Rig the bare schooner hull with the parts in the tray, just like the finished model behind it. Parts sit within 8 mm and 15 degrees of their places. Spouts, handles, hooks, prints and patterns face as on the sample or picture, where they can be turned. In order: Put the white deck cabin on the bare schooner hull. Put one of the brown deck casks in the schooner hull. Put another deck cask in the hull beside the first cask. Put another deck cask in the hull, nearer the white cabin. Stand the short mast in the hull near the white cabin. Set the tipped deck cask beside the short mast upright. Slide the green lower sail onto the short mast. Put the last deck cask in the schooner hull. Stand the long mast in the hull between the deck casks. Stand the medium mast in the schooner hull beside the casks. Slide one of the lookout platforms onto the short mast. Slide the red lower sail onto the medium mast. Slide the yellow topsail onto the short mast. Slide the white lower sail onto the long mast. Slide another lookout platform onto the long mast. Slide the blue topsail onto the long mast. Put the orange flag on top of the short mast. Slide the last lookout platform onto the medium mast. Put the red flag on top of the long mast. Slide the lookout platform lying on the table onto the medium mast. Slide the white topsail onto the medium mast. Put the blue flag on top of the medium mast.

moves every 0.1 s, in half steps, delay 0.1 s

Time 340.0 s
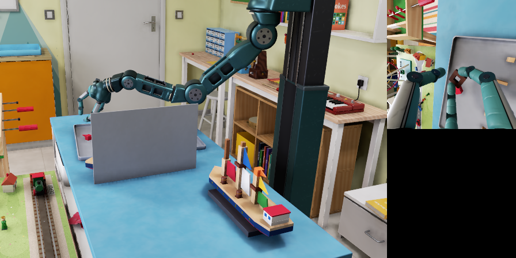C520 R397630656447585502584553492032t500477652i521512653m479512653e507606657

R560436436496494499500m506497498
R565438433498494498500i494496497
R569440433498492498500
R571442432498492500500m506496498
R573444430498490500500i494496497
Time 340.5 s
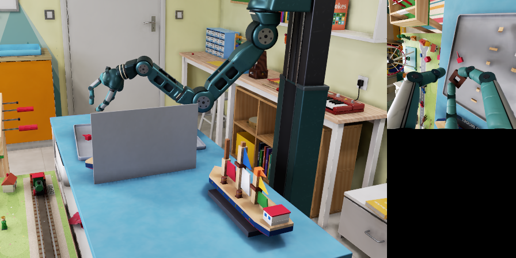C520 R412615641447585497585553495031t500477652i521512653m479512653e512610652

R575444430500490498500m507496497
R575448432500492498500i493496498
R575448430500492498500m508496497
R576450427500492498500
R576452427500492498500i493496497
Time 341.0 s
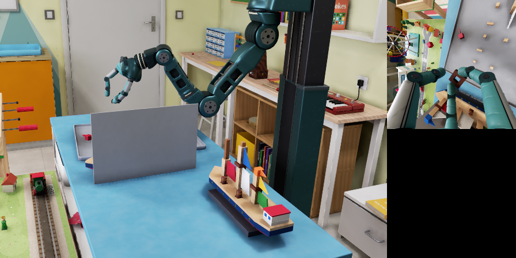C520 R431601623447585492585553502031t500477652i521512653m479512653e517612643

R577456429500492498500m508495497
R578458427498492498500
R580460427498492498500i492496497
R580462427498492498500m509495496
R580466427498492498500
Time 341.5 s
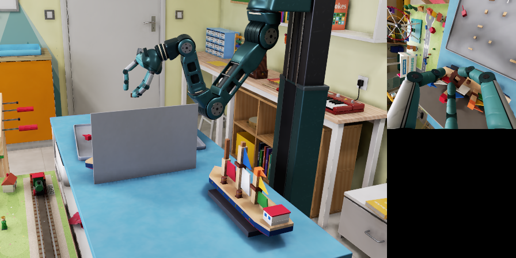C520 R452590604448585487585553507031t500477652i521512653m479512653e520610630

R580468427498492498500
R582470424498492498500i492495496
R584474424498492498500
R584478426500492498500m509495496
R586480426500490498500i491495496
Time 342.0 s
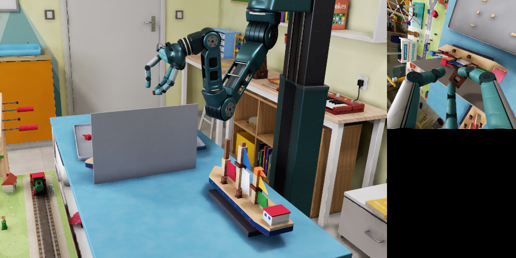C520 R473583585450585482584552512031t500477652i521512653m479512653e528606614

R586484427502490500500
R586486427504490501500
R588490427506490501500m510494496
R590492427508488501500
R591496429509488503500
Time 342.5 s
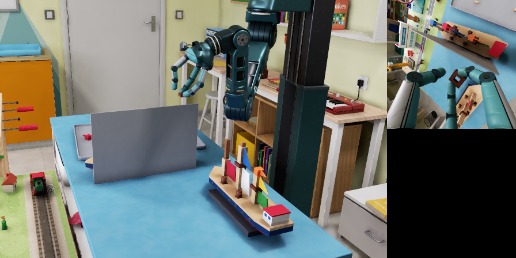C520 R496579566451585480583552521031t500477652i521512652m479512653e544602601

R589500429509488503500i490494496
R588504427504488501500
R586510427502490500500
R581526432500492500500
R569538441498492500500
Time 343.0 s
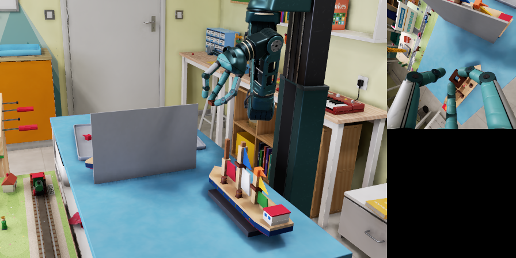C520 R519580547452585480579552532031t500477652i521512652m479512653e561599593

R546546461
R523546482500496498500
R507530495i489494496m511494496
R500514500
Rm511494495
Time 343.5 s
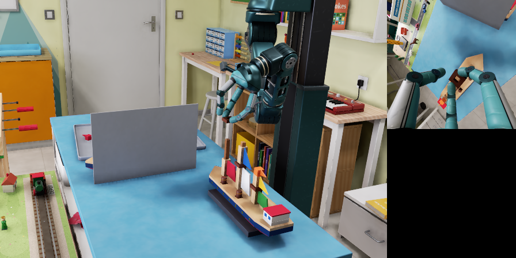C520 R527590540453586478578552534031t500477652i521512653m479512653e568603597

hold
R500500500
R500514500
R500530500500502502500
R500540500i488493495
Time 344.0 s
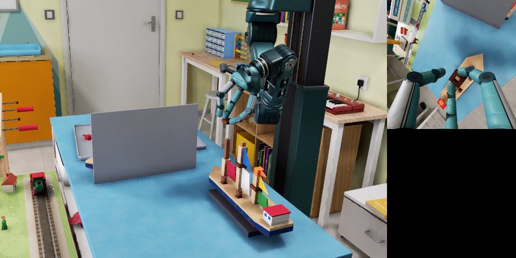C520 R527592540453586478578552534030t500477652i521512653m480512653e568604597

R500542500m511494495
R500542500
R500540500498500500500
R500530502
R502520502
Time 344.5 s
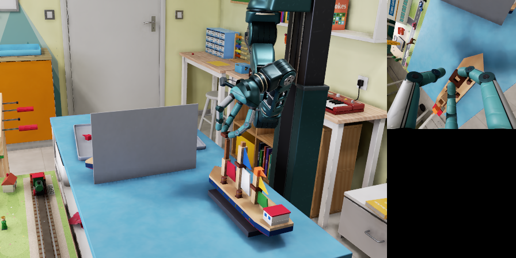C520 R527602540452585478578553533030t500477652i521512653m480512653e568610603

R502512500i488493494
R500512500
hold
Ri488493494
R500500500
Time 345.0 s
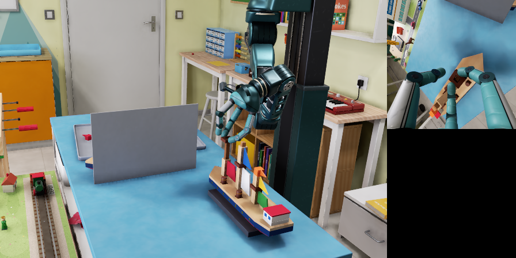C520 R527605540452585478578553533028t500477652i519511652m481511652e568612605

Rm510494495
R500502500
R500522500i490494496
R500544502
R502558502i491495496
R502558502
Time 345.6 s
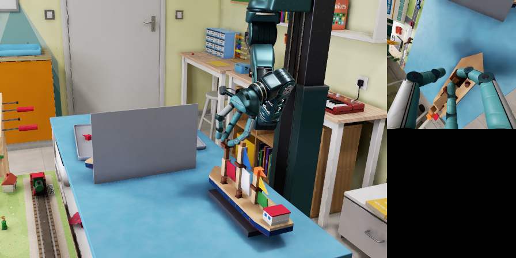C520 R527610540452585478578553533028t500477652i518511652m481511652e568614608

R500544500m509495496
R500526500
R500510500i492495496
hold
hold
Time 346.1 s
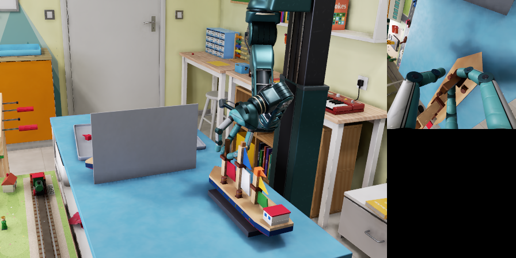C520 R528619540452585478578553533028t500477652i518511652m481511652e568617612

Rt500499500i494496497m508496496
Ri494497497m507496496
Ri495497497
R500498500m506496497
R500490500i495497498
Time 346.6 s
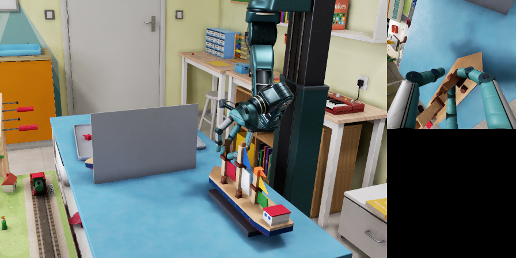C520 R528619540452585478578553533029t500476652i519511652m481511651e568617612

R500468500i496498498m505497498
R500446500
R501418496496500499500
R498398490489500494500i497498499m504498499
R483408485469504483500
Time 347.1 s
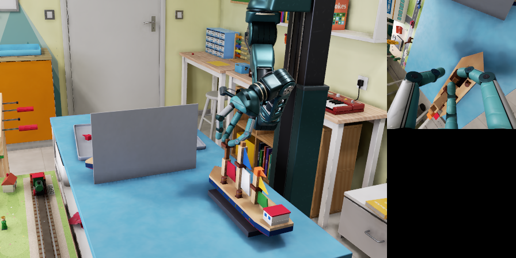C520 R528606539453585476578553532029t500476652i519511652m481511651e569613607

R466434480447512475500m503498499
R454450480432518470500i497499499m502499499
R450454483430522470500
R448454491432526470500i498499499m501499499
R444452496433528469500
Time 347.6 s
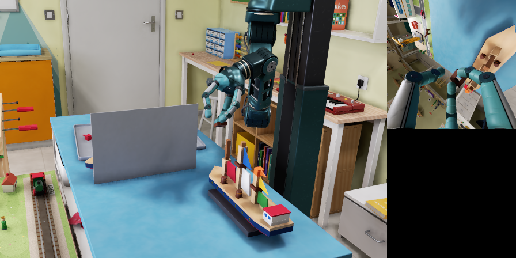C520 R518589533465573440591541496029t500476652i519511652m481511652e561609603

R438450505433530467500m500500499
R431448512433530467500i499500500m499500500
R427448521435532467500
R422450528437532467500
R417452537437534467500i502501501m499501501
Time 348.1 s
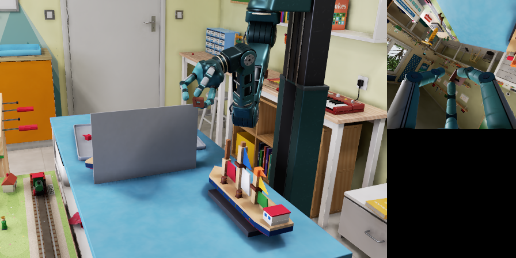C520 R501575536462540416591499458029t500476652i519511652m481511651e551610606

R411456547437536467500
R407462557437538467500
R406468564439540466500
R403478572441542468500
R400482579441542468500m499500500
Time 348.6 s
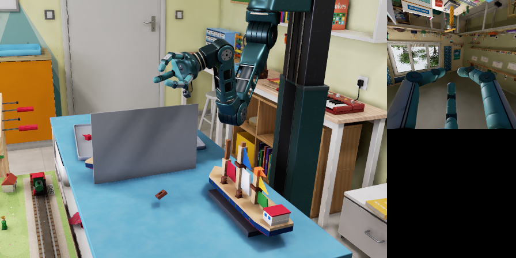C520 R477564549441507420566448447031t500476652i521512653m480512652e540610611

R402492587442544470500
R405496592444544470500
R410504596446546471500
R412508599445546475500
R417516600445546477500
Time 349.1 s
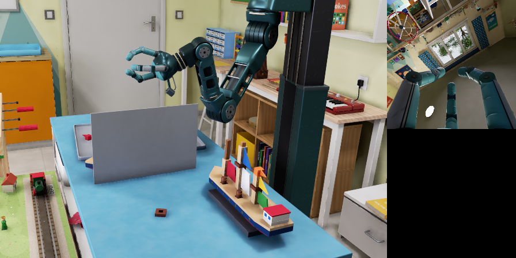C520 R452563574414492450529411465032t500476652i521512653m479512652e529610618

R421522604447548479500
R426524607445548479500
R430530608444550482500
R434534607442550484500
R438538607443552488500
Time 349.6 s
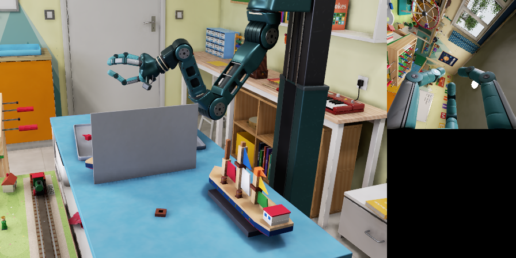C520 R432569602400494494505400505032t500476652i521512653m479512652e522610627

R442542604441550490500
R447546599440550493500
R452550592438550495500
R454554585436548495500
R457558575435546498500
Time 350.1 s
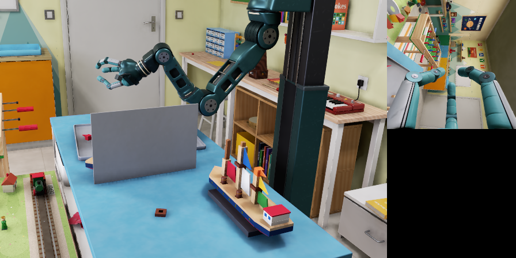C520 R418582629408510537512416553032t500476652i521512653m479512652e515609635

R459560568435546498500
R462566558435544498500
R464568549435544498500
R466572539433542498500
R469572530433542498500
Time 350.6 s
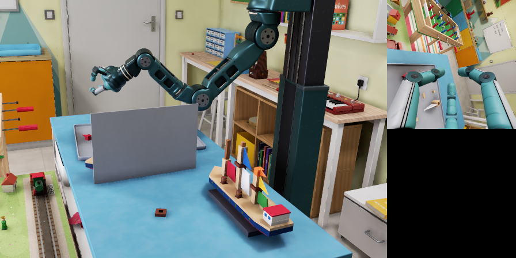C520 R408601646430544557542461582032t500476652i521512653m479512652e508605643

R471574521434542494500
R474578513433542492500
R481580506433542488500
R486580499434542483500
R490576492438542481500
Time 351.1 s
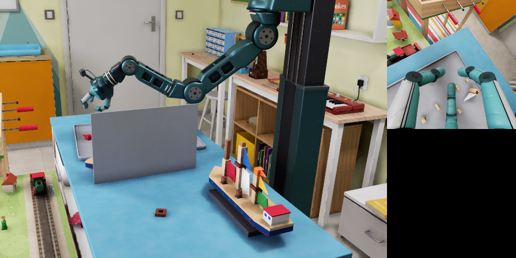C520 R402620649453576545568499573032t500476652i521512653m479512652e503600647

R492574487440542480500
R489566482448536485500
R485554482457528489500
R487538486473516495500
R492524491484508499500
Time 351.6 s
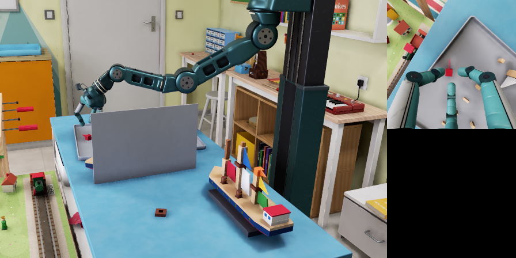C520 R400637644475596516588516544032t500476652i521512653m479512652e496591651

R497512494
hold
hold
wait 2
R500516500
R502530502500498500500
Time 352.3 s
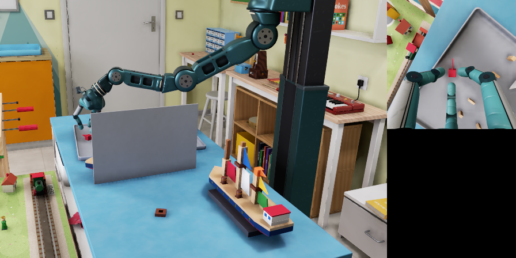C520 R399640643475596512589518542032t500476652i521512653m479512652e495590651

R502538502
R500536500
R498528500
R500518500
R500508500
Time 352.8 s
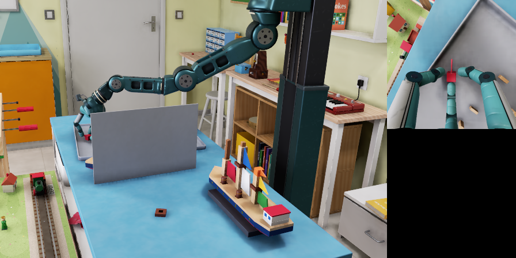C520 R399648643476596512589517543032t500476652i521512653m479512652e495589652

hold
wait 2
Rm499501501
Rt500505500i495497500m503498501
hold
Rt500505500i495497500m503498501
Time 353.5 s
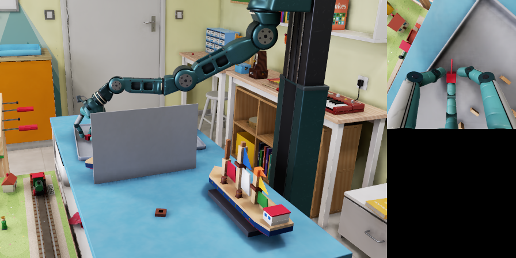C520 R399649643475596512589518542026t500478652i519511653m481511652e494589652

Rt500505500i495497500m504498500
Rt500501500i499499500m501500500
Rt500504497i493496496m505497497
Rt500508496i488493493m510494495
Rt500512495i485491492m513493493
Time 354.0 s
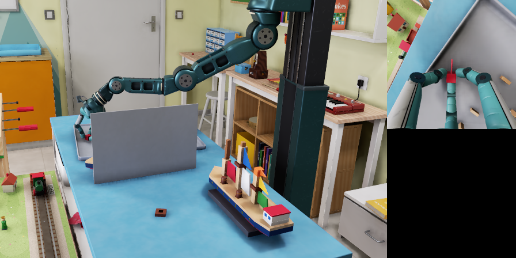C520 R399649643475596512589518542020t500481652i516509653m484509652e494589652

Rt500508497i490494495m507496497
Rm503498498
Rt500508496m501499500
Ri491493495
Ri491493495
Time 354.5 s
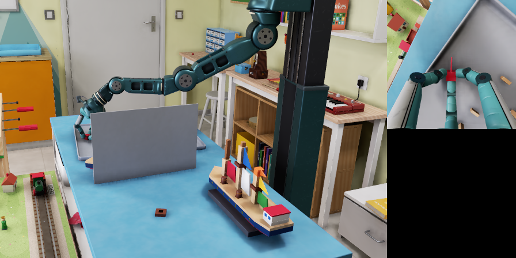C520 R399649643475596512589518542017t500481652i515509652m488507651e495589652

Ri491493495
Ri491493495
R500492500i491492495e502496500
R500478500i491492495e502482500
R500464500i492492495e502468500
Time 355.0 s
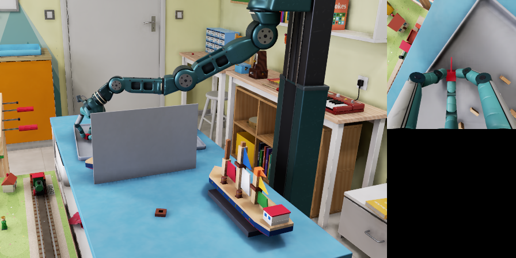C520 R399648643475596512589518543017t500481652i515509652m488507651e495589652

R500452500i492492495e502462500
R502450500i492491495m501499499e502464500
R500454500i492491495m501499499e502462500
R500462500i492491494m501499499e502462500
R500464500t501509496i492491494e500460500
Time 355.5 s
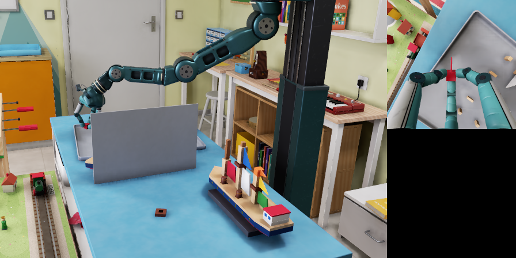C520 R399636643475596512589518543017t500481652i515509652m488507651e495580652

R500462500i492491495m501499500e502460500
R500462500i492491495m500499500e500460500
R500462500i492490495m500499500e500462500
R500464500i491490495m501499500e502462500
R500462500i491490495m501499500e502462500
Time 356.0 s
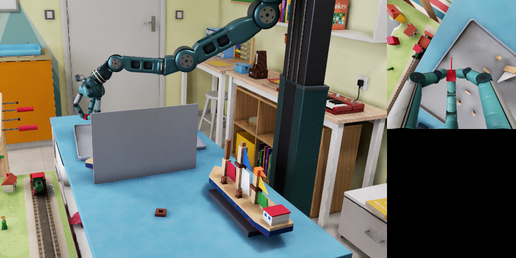C520 R399625643475596512589518542017t500481652i515509652m488507651e495568652

R500462500i491490494m501499499e502462500
R500468500t501510496i491489494m501499499e500462500
R500478500t501510495i491489493m501499499e500464500
Rt501511495i491489493m501498499e500478500
Rt501510495i490488493m501498499
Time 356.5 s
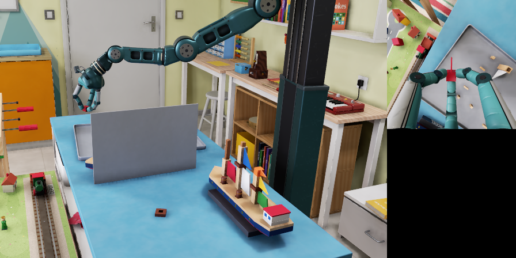C520 R399619643475596512589518542017t500482652i515509652m488507651e495561652

R500502500t501510496i490488494m501498500
Rt501510496i490488494m501498500
Rt501510495i490488493m501498499
R502492498t501511495i489487493m501498499
R505478495500496502500t501511495i489487493m501498499
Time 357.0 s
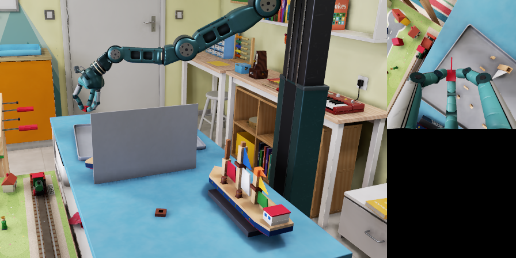C520 R399619643475596512589518542017t500482652i515509652m488507651e495560652

R511464484500490500500t501511495i490487493m502498499
R521454468500482500500t501511495i490487493m502498499
R532446450500474500500t501511495i489487493m502498499
R546446437500466500500t501511495i489487492m502498499
R556448427500462500500t501511494i489487492m502498499
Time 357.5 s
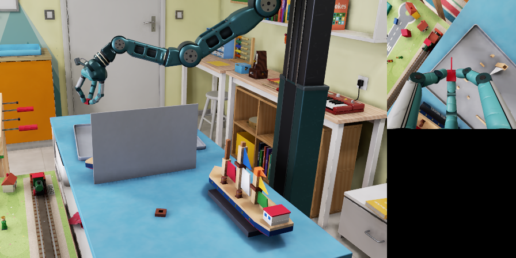C520 R404608635473596508581518555016t500482652i515509652m488507651e498565650

R563454422500460498500t501511494i489487492m501498499
R567456421500460498500t501511494i489487492m501498499
R571460422500462498500t501511495i489487492m501498499
R575462421500462500500t501511495i489487492m501498499
R578464423500460498500t501511495i489487492m501498499
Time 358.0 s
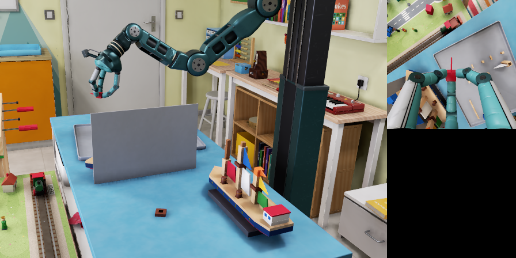C520 R421597615472596499558518579016t500482651i515509652m488507651e505572645

R580466425500460498500t501511495i489487492m501498499
R580468427500462498500t501511495i489487492m501498499
R583470428500462498500t501511495i489487492m501498499
R585470428500462498500t501511495i489487492m501498499
R585472428500462498500t501511495i489487492m501498500
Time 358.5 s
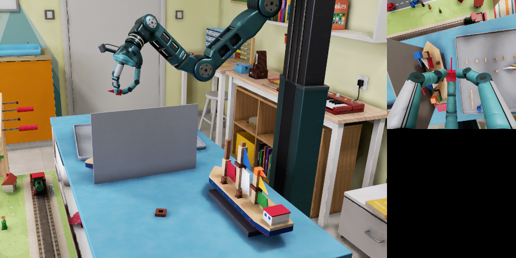C520 R442588596474596489527518595016t500482651i515509652m488507650e510576639

R585474430500462498500t501511495i489487492m501498500
R585476430500462498500t501511495i489487492m501498500
R587478429500462498500t501511495i489487492m501497499
R589480429500460500500t501511495i489487492m501497499
R589482429500460500500t501511495i489487492m501497499
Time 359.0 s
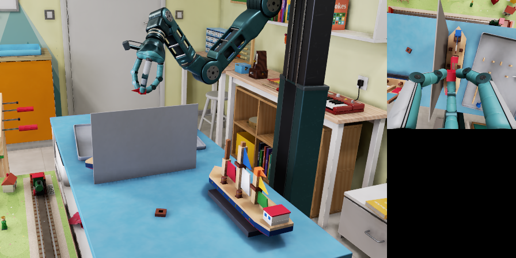C520 R464582577479596481494518598016t500482651i515509652m488507651e515577630

R587486431500460498500t501511495i489487492m501497499
R587486431500462498500t501511495i489487492m501497499
R587490431500460498500t501511495i489487492m501497499
R585492432500460500500t501511495i489487492m501497499
R582496434500460500500t501511495i489487492m500497499
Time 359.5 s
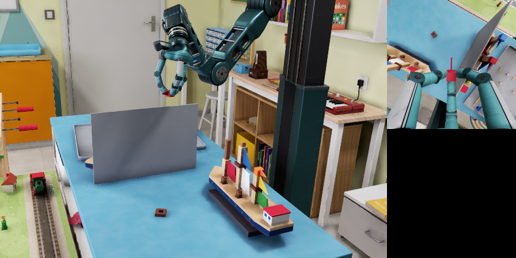C520 R487579559487596475460518590016t500482651i515509652m488507651e521575620

R580498437500460498500t501511495i489487492m500497499
R576502437500460498500t501511495i489487492m500497499
R574504438498460498500t501511495i489487492m500497500
R573506442498460500500t501511495i489487492m500497500
R571508444498460500500t501511495i489487492m500497500
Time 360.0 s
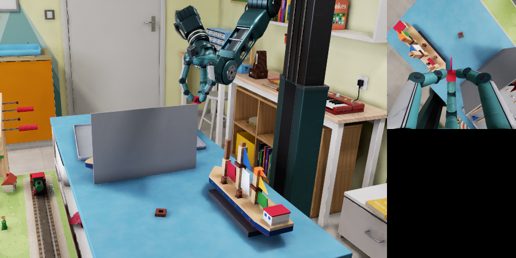C520 R508579543497596472431518570017t500482651i515509652m488507651e527572610

R567508445500462500500t501511495i489487492m501497499
R566510447500462498500t501511495i489487492m501497499
R562512452500460498500t501511495i489487492m500497499
R561514454500460500500t501511495i489487492m500497499
R559516457500460500500t501511495i489487492m500497499
